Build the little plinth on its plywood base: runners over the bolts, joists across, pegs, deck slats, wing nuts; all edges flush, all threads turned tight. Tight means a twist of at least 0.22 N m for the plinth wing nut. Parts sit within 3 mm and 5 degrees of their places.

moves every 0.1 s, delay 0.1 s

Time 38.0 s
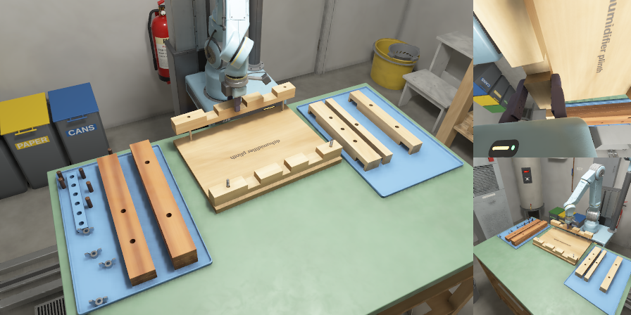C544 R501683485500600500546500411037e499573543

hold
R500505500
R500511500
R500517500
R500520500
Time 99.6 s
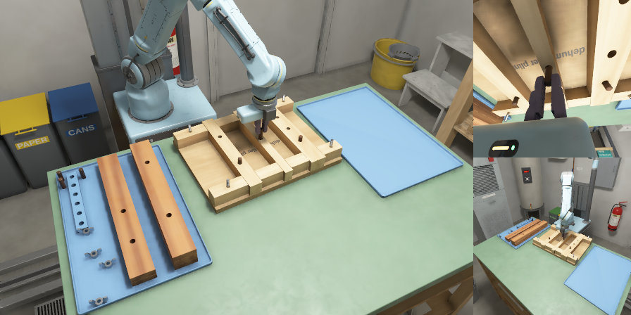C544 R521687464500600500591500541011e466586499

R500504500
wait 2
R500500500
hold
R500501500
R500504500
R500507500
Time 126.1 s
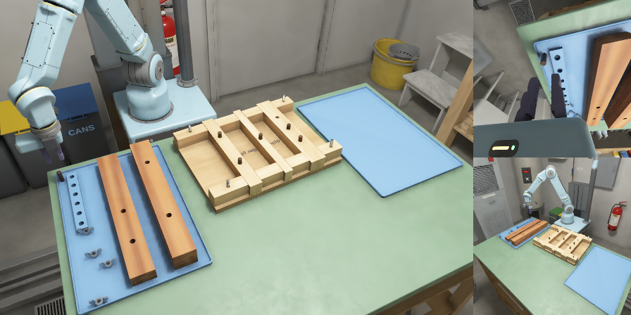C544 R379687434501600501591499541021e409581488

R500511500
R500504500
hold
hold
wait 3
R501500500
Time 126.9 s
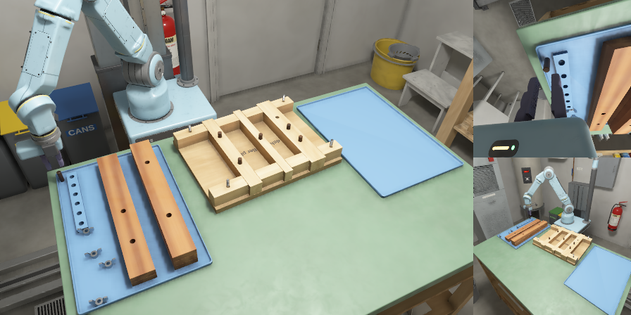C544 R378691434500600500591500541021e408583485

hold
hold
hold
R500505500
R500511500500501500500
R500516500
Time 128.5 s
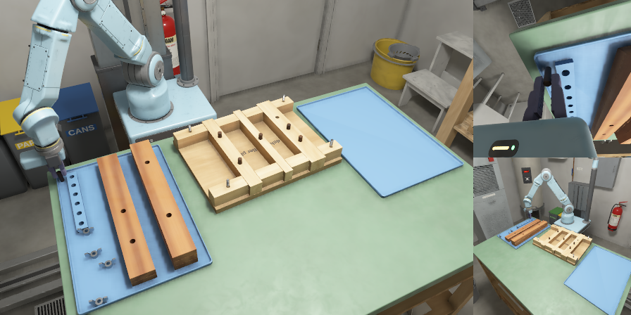C544 R378700433500600500592500540011e405587479

R500500500500500500497
hold
R500499500
R500492500
R500482500
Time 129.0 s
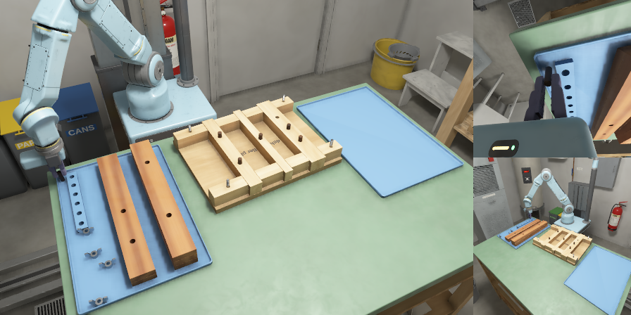C544 R378700433500600500592500540011e405587479

R500467500
R503456501
R514455505
R526462510
R538476514
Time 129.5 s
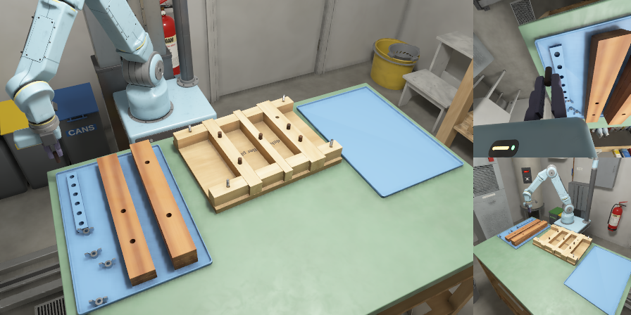C544 R380682434500600500592500540011e410580491

R546491517
R550499517
R551500518
R550500519
R549500518
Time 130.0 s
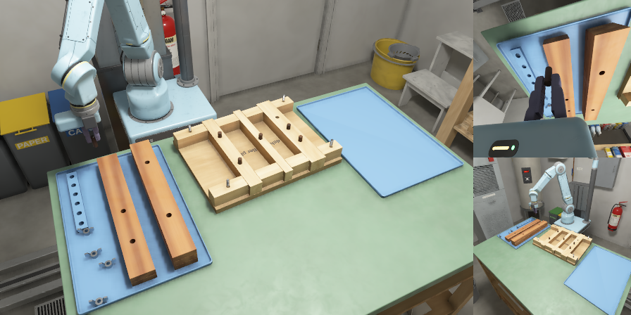C544 R408676444500600500592500540011e420574506

R549500518
R551500518
R550500518
R550500518
R550500518
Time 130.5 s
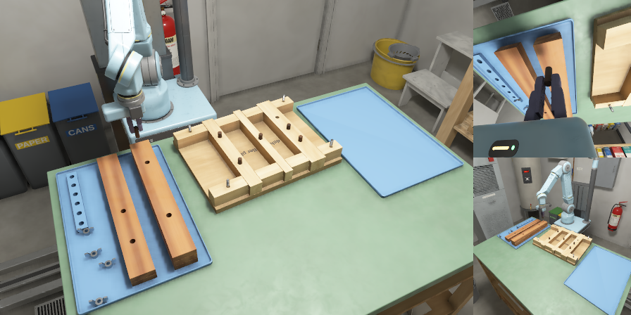C544 R435676454500600500592500540011e425572515

R550500518
R550500518
R551500518
R549500517
R549500517
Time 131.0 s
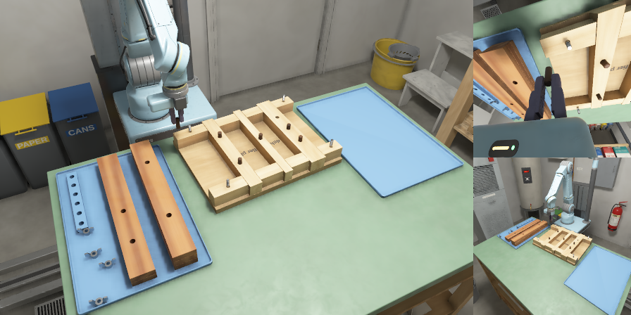C544 R463676464500600500592500540011e430572517

R550500517500499500500
R551500518
R550500518
R550500518
R549501517
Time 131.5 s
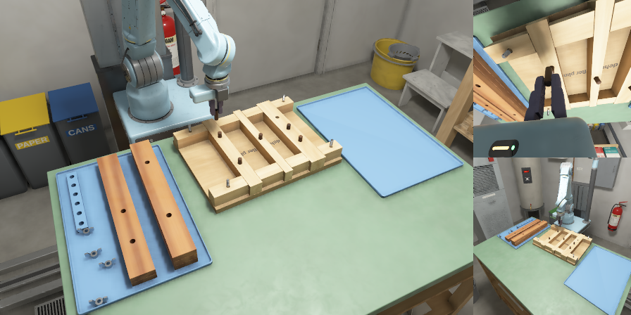C544 R490676474499600500591501541011e438573513

R550500518
R550500518
R549500517
R549500518
R550501518
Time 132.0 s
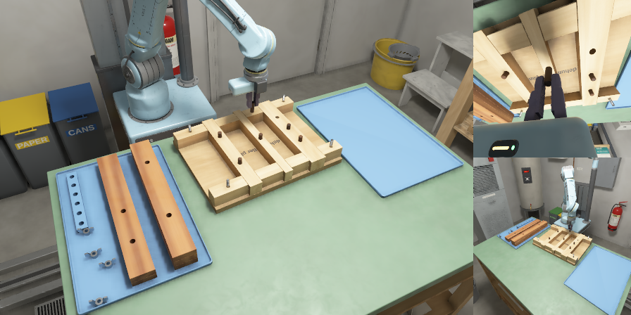C544 R518676483499600500591501541011e453578507

R543507515
R534514512
R520518507
R508517503
R501511500
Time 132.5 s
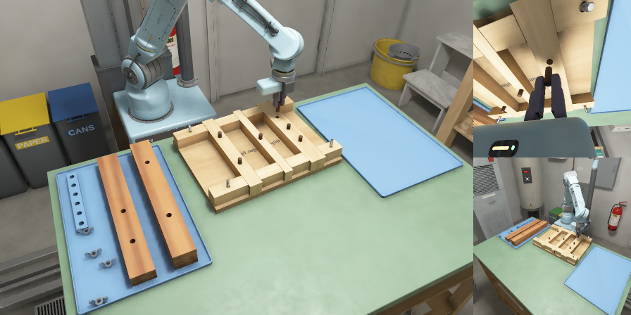C544 R536682489499600500591501541011e468585504

hold
hold
hold
R500501500
R500503500
R500505500
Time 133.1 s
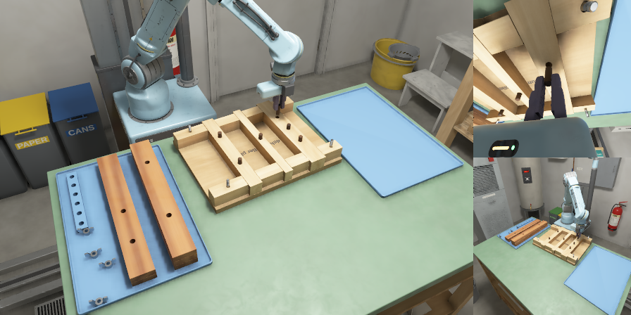C544 R536684489500600500591500541011e470586504

R500507500500500499500
R500506500
R500505500
R500505500
R500505500
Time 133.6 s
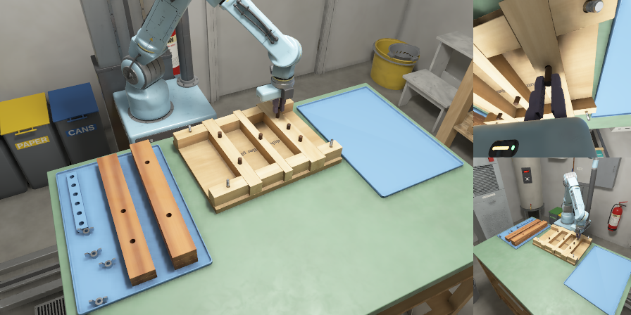C544 R536687489501600500591499541011e471587503

hold
hold
hold
R500503500
R500507500
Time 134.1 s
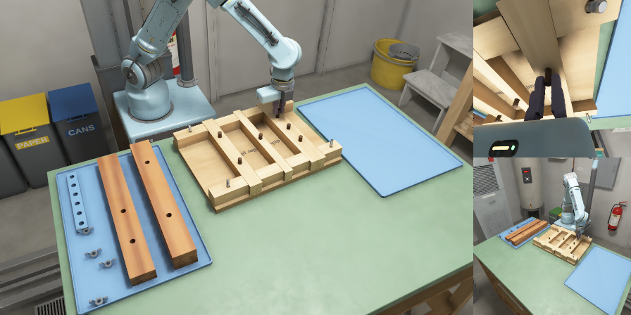C544 R536688489501600500591500541011e472588503

R500509500
R500508500500500500510
R500505500
hold
hold
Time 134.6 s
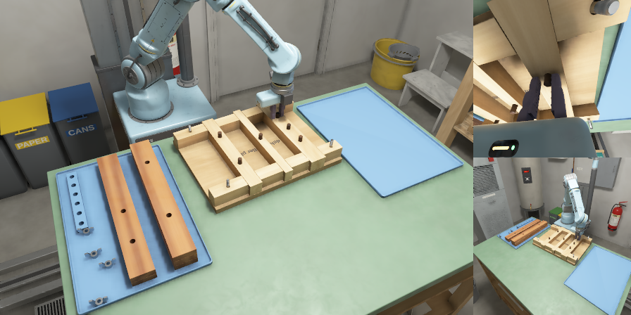C544 R536692490500600500591500541019e473589502

hold
R502500500
R503498501
R502492501
R499484500
R495477496
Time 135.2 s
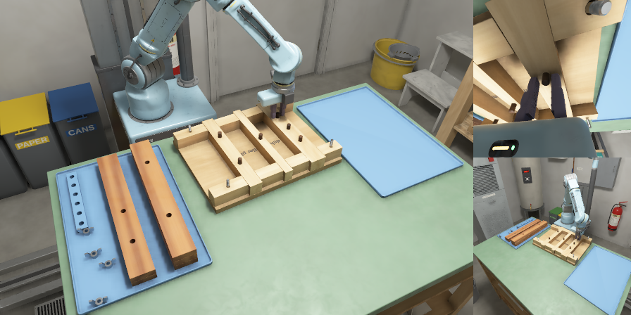C544 R537690490500600500591500541021e473589502

R490474491500500500504
R480483483
R471494476500500500507
R464499470
R461500467500500500504
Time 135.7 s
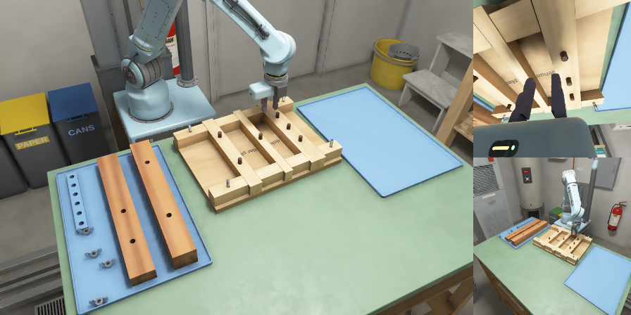C544 R528681483501600500591499541029e463583503

R460500467e476494490
R461500467500500501503
R461500467
R460500466500500500504
R460500467
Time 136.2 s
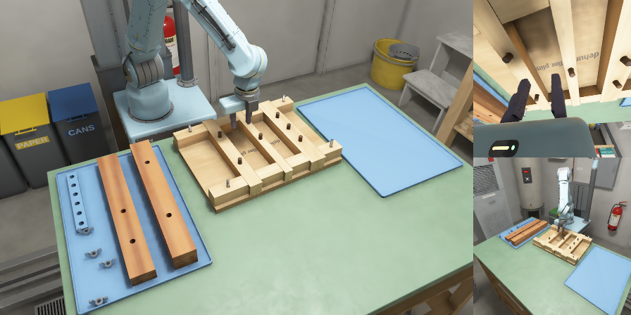C544 R509681466500600500591500541036e451580499

R460500467500500500504
R460500466
R460500466500500501503
R460500467
R460500466500501500504
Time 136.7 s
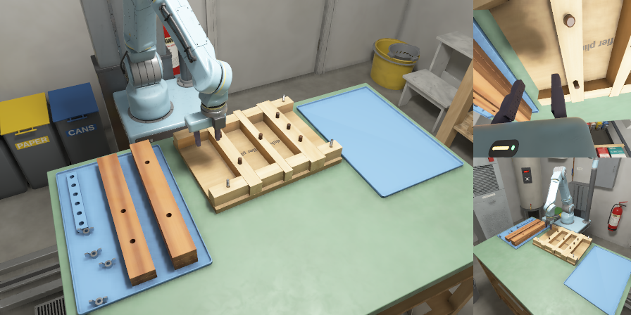C544 R486681448501600500591499541046e441579495

R460500466
R461500467500500500504
R459500466
R460500467499500501503
R460500466
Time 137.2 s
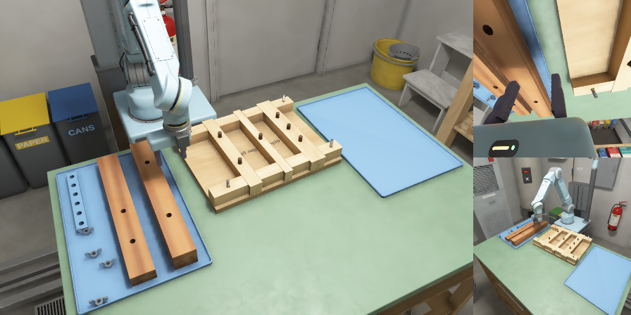C544 R462681428501600501591499541055e433581487

R461500467500500500504
R461502467
R463505468
R469514474
R478523482
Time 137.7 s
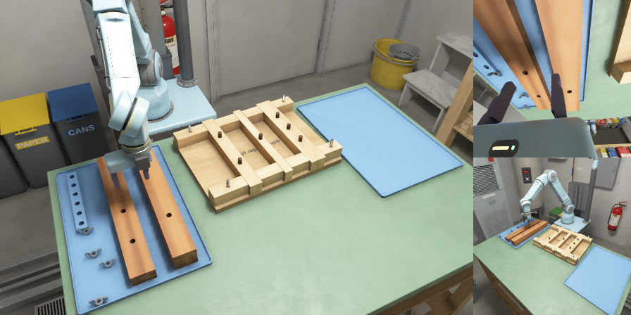C544 R441682410500600500591500541062e425586477

R489524490
R496520496
R499511500
hold
hold
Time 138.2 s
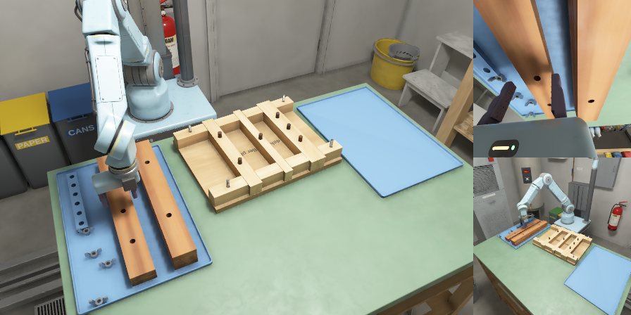C544 R434692405500600500591500541062e423592469

hold
R501505500
R501510500
R500514500
R500516500
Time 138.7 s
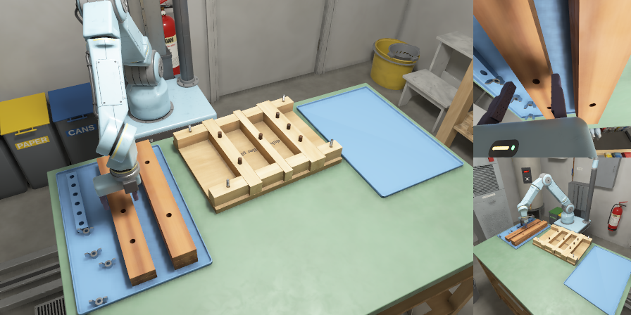C544 R435695405500600500591500541062e423592468

R499515499
R499511499
R498505500
hold
R500500500
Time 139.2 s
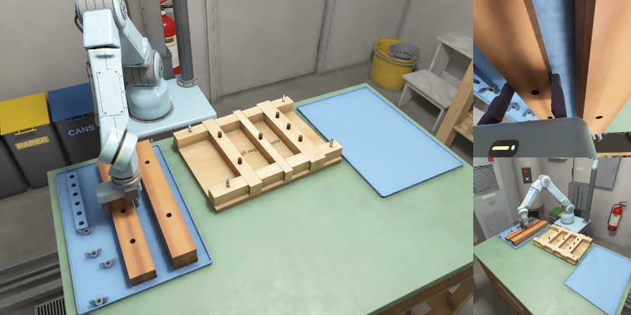C544 R434700405500600500591500541062e423595465

R500500500500500500460
R500500500500500500460
R500500500500500500460
R501500500500500500490
R500500500500500500490
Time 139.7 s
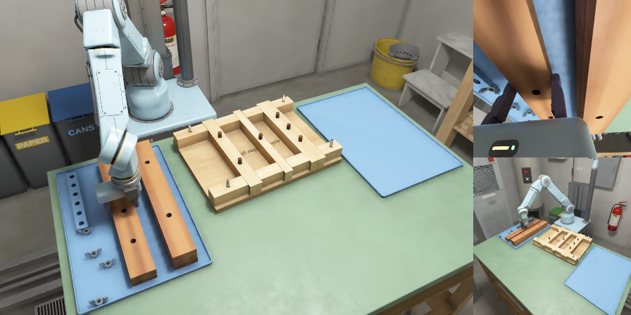C544 R434700405500600500591500541058e423595465

R500500500500500500490
R500499500
R500492500
R500482500
R500467500
R503458502500499500500
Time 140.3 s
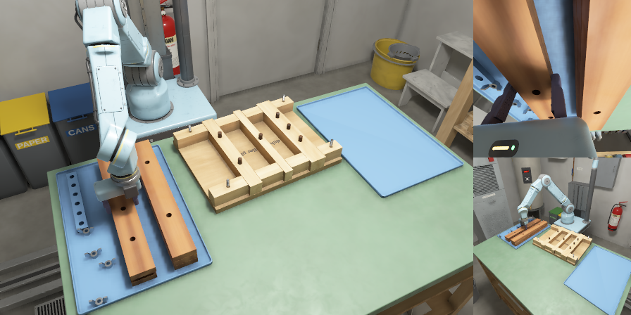C544 R434698405500600500591500541057e423593467

R511462509500494500500
R520473517500488500500
R527486522500484500500
R530495524500482500500
R532500525500481500500e505493512
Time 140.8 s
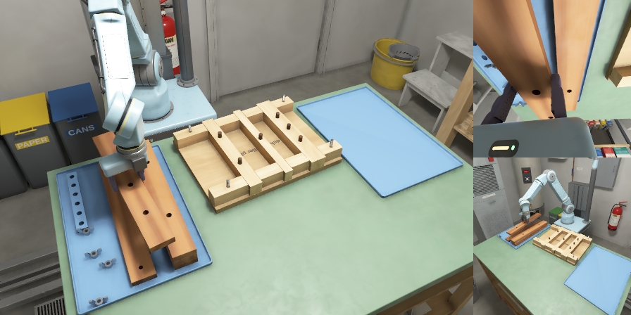C544 R442680411500600500584500554057e425585478

R531500525500482501500
R529499524500483500500
R531499525500482500500
R531499525500482500500
R531500525500482500500
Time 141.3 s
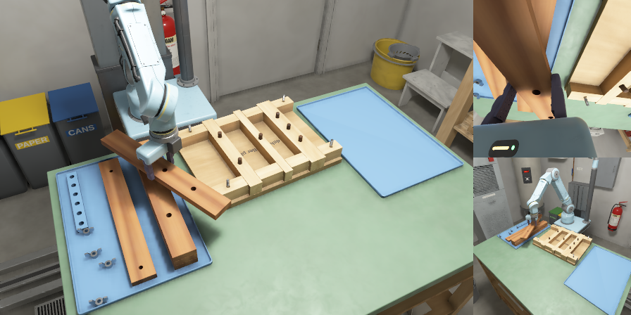C544 R459680425500600500560500580057e429582485

R530500525500483500500
R530499525500483500500
R531499525500482500500
R531500525500482500500
R530500524500482500500
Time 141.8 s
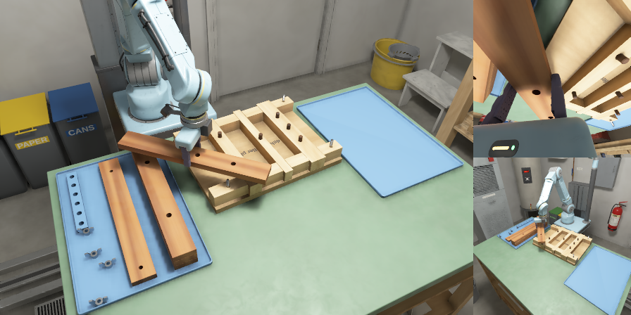C544 R476680438500600500529500596057e434580489

R530499524500482500500
R531499525500482500500
R531500525500482500500
R530500525500483500500
R530500525500483500500
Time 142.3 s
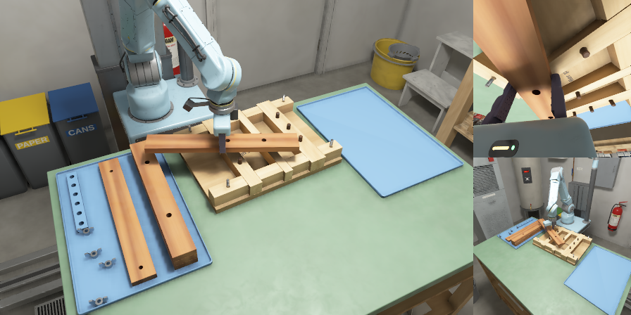C544 R493680452499600500494500600057e440581491

R530499525500482500500
R530499524500483499500
R527501521500485499500
R522503517500487500500
R514509511500492500500
